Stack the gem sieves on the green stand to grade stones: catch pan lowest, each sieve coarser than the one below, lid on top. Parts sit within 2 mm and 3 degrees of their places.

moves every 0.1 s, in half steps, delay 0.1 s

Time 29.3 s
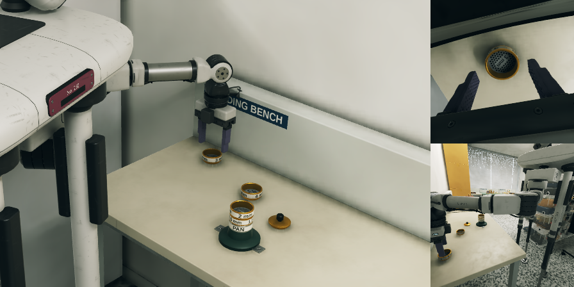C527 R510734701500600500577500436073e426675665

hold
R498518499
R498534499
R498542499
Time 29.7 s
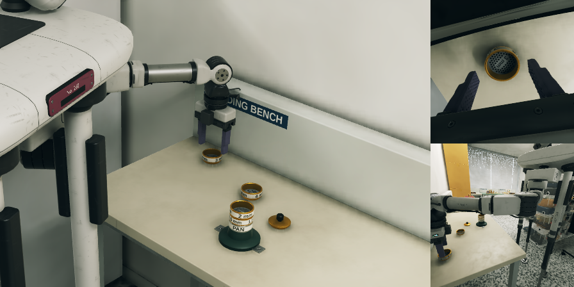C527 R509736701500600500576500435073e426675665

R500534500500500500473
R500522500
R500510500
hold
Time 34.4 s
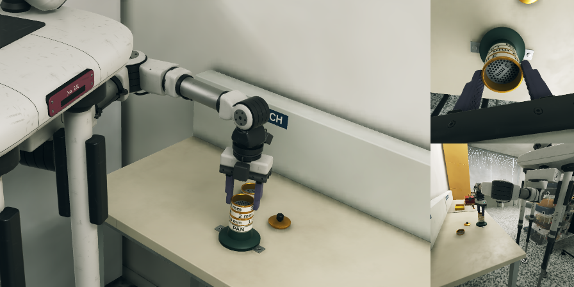C527 R526721604500600500594500466055e454665659

hold
hold
hold
hold
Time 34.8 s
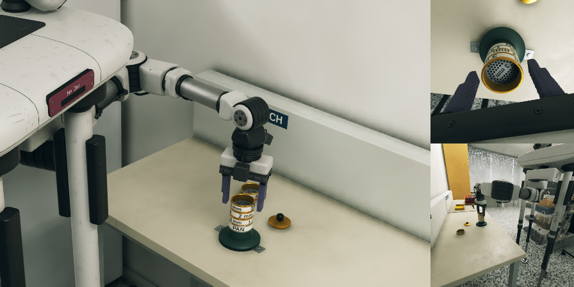C527 R526722604500600500594500465073e455665659

R500500500
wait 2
R500480504
R502460514
R508454542
R514464571
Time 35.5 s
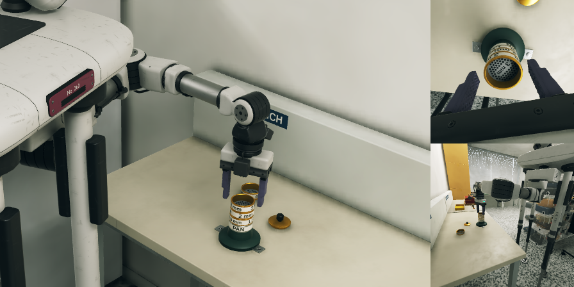C527 R527718605500600500594500466073e454663659

R517488593
R518512600e472518511
R518532600
R517544597
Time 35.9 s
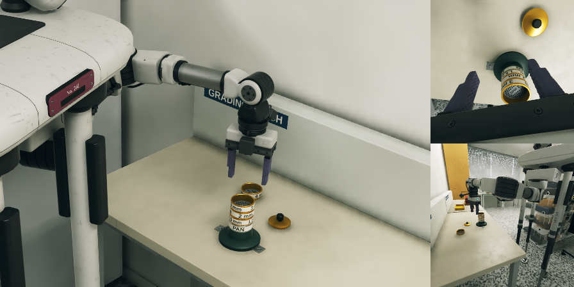C527 R530714623500600500594500465073e448663661

R518550596
R518552591500500500500
R515554579
R512552566
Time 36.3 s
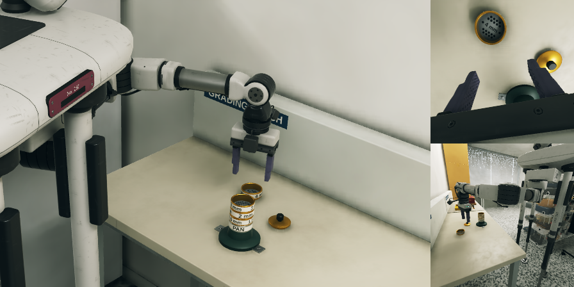C527 R534724643500600499594500465073e445669662

R508540544
R506528525
R502514510
hold
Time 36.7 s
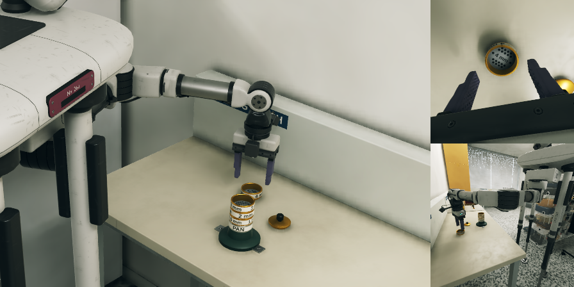C527 R536733654500600499594500465073e446673662

R500500500
hold
R500502500
R498516499
R498532499
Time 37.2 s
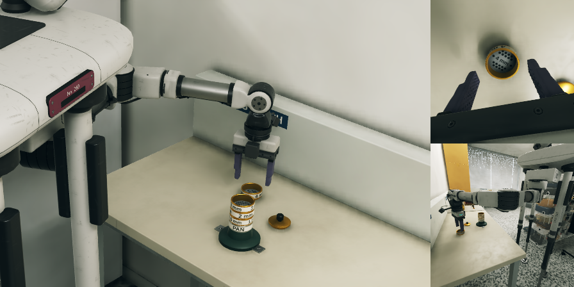C527 R536734654500600500594500466073e446673662

R498538499
R498534499500500500473
R500522500
R500510500
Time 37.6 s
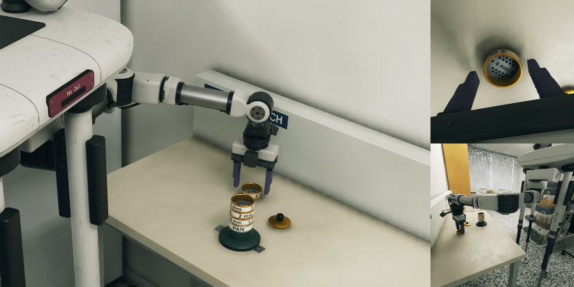C527 R535741654500600500594500466073e445677662

hold
hold
R500500500
hold
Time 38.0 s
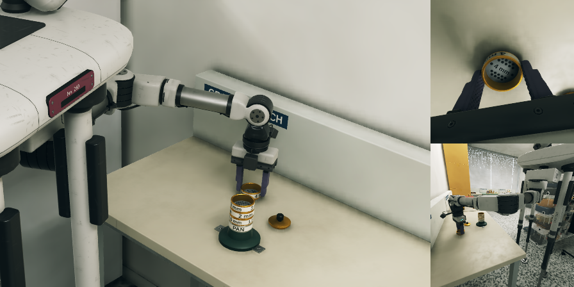C527 R535742654500600500594500466055e445677662

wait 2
R499482497
R499460493
R496436480
R493424463
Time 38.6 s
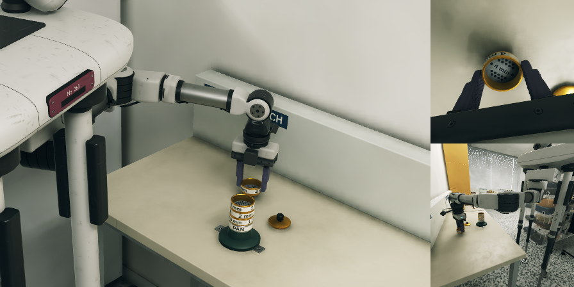C527 R535737653500600500594500466055e445675662

R491422446
R488428434e498470499
R486436424
R486444420
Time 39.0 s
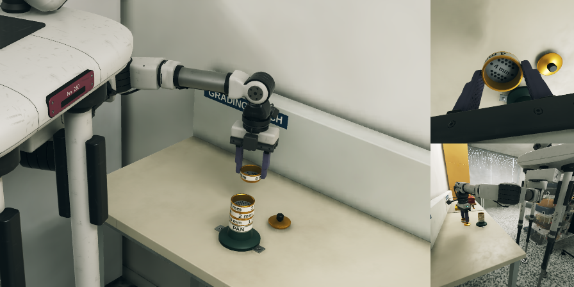C527 R533721641500600500594500466055e445667662

R487454413
R484462410
R483470407
R483478407
